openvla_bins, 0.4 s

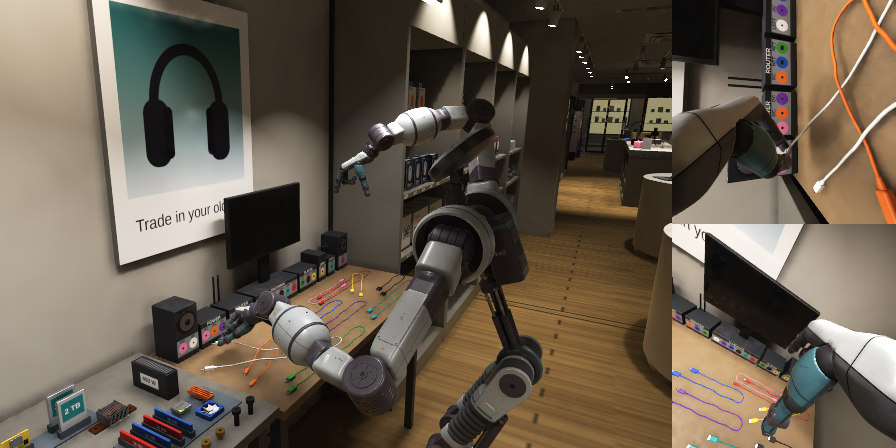R 64 -136 1930, -1 97 24, -86 -13 49, 85, tips 21 -14 152, 22 129 153, 8 55 93. L -382 390 1579, -73 68 -4, 31 29 -91, 0, tips 19 -44 153, 24 -70 155, 9 -56 79. Base. Camera 835, 1 -97 -24

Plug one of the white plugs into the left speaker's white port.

128 128 128 128 128 128 184 128 128 128 128 128 128 128 128 128 122 121 125 100 204 146 0 128 126 127 128 130 127 128 128 128 128 128 128
